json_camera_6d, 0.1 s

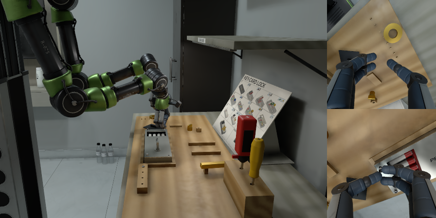R -2 79 1215, 1 96 29, -37 27 -89, 0, tips 0 -8 129, 12 9 132, -12 4 129. L -24 -15 1423, 0 96 28, 61 -22 76, 21, tips 0 20 145, 12 -19 146, -12 -19 146. Base. Camera 465, 0 -96 -27
{"right": {"position": [-0.002, 0.079, 1.215], "rotation": [0.927, 0.100, -0.361, -0.375, 0.269, -0.887], "gripper": 0.000, "thumb": [0.000, -0.008, 0.129], "index": [0.012, 0.009, 0.132], "middle": [-0.012, 0.004, 0.129]}, "left": {"position": [-0.024, -0.015, 1.423], "rotation": [-0.790, -0.166, 0.591, 0.614, -0.220, 0.758], "gripper": 0.021, "thumb": [0.000, 0.020, 0.145], "index": [0.012, -0.019, 0.146], "middle": [-0.012, -0.019, 0.146]}, "base": [0.000, 0.000, 0.000]}

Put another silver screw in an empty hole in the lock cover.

{"right": {"position": [-0.002, 0.084, 1.216], "rotation": [0.927, 0.100, -0.361, -0.374, 0.270, -0.887], "gripper": 0.000, "thumb": [0.000, -0.005, 0.128], "index": [0.012, 0.005, 0.130], "middle": [-0.012, 0.004, 0.129]}, "left": {"position": [-0.024, -0.015, 1.423], "rotation": [-0.790, -0.166, 0.591, 0.614, -0.220, 0.758], "gripper": 0.021, "thumb": [0.000, 0.020, 0.146], "index": [0.012, -0.019, 0.147], "middle": [-0.012, -0.019, 0.147]}, "base": [0.000, 0.000, 0.001]}
